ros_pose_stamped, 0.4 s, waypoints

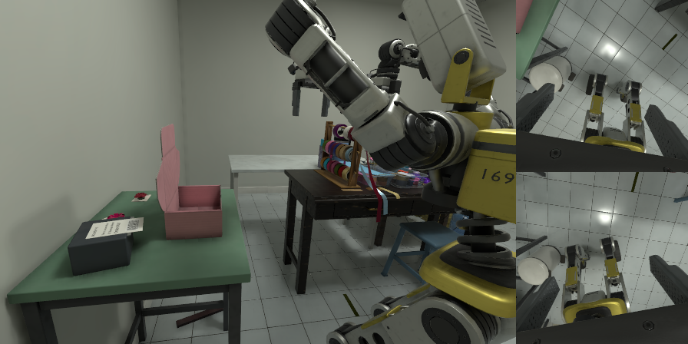R 318 -125 1162, 0 0 -100, 0 -100 0, 110. L 370 160 1163, 0 0 -100, 0 -100 0, 110. Base. Camera -199 689 1169, 83 -50 -26, -51 -86 4
right_pose: {position: {x: 0.3183, y: -0.1246, z: 1.1618}, orientation: {x: -1.000, y: 0.000, z: -0.001, w: 0.001}}
right_gripper: {position: 0.1100}
left_pose: {position: {x: 0.3696, y: 0.1599, z: 1.1626}, orientation: {x: -1.000, y: 0.000, z: -0.001, w: 0.000}}
left_gripper: {position: 0.1100}
base: {forward: 0.0000, left: 0.0000, turn_left: 0.000}

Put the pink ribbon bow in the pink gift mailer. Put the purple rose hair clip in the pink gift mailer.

right_pose: {position: {x: 0.3184, y: -0.1229, z: 1.1619}, orientation: {x: -1.000, y: 0.000, z: 0.000, w: 0.001}}
left_pose: {position: {x: 0.3702, y: 0.1605, z: 1.1624}, orientation: {x: -1.000, y: 0.000, z: 0.000, w: 0.000}}
base: {forward: 0.1118, left: 0.0124, turn_left: 0.227}
